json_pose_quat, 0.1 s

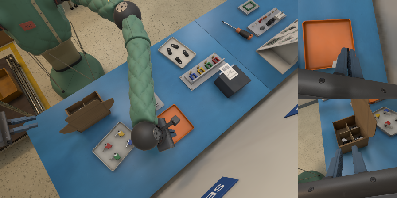R 727 -216 1053, 15 85 -50, 99 -17 0, 20. L 1082 191 1001, 20 54 -82, 94 -33 1, 4. Base. Camera 1102 26 1692, -27 24 -93, 61 79 3
{"right": {"position": [0.727, -0.216, 1.053], "rotation": [0.322, -0.661, -0.558, -0.385], "gripper": 0.020}, "left": {"position": [1.082, 0.191, 1.001], "rotation": [0.170, -0.777, -0.554, -0.248], "gripper": 0.004}, "base": [0.000, 0.000, 0.000]}

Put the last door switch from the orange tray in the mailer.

{"right": {"position": [0.727, -0.214, 1.053]}, "left": {"position": [1.040, 0.196, 1.014], "rotation": [0.163, -0.801, -0.511, -0.267], "gripper": 0.000}, "base": [0.000, 0.000, -0.001]}
